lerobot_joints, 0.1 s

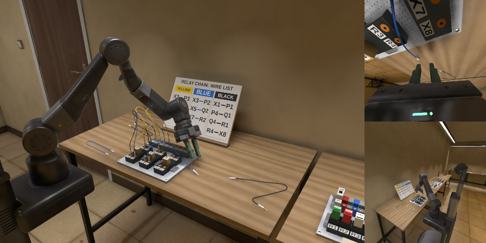R joints 27 56 83 -49 52 -63, 494 -415 65, -24 -54 -81, 94 -34 -5, 22. Torso joints 473. Base. Camera -372 -1022 677, 73 56 -39, 59 -80 -5
{"j1.pos": 26.8, "j2.pos": 55.8, "j3.pos": 82.5, "j4.pos": -48.9, "j5.pos": 51.5, "j6.pos": -63.3, "grip.pos": 20, "t1.pos": 472.6, "forward.pos": 0.0, "left.pos": 0.0, "turn_left.pos": 0.0}

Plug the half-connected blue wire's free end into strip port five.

{"j1.pos": 28.7, "j2.pos": 56.5, "j3.pos": 85.1, "j4.pos": -52.3, "j5.pos": 48.6, "j6.pos": -60.4, "grip.pos": 20, "t1.pos": 472.6, "forward.pos": 0.0, "left.pos": 0.1, "turn_left.pos": 0.0}
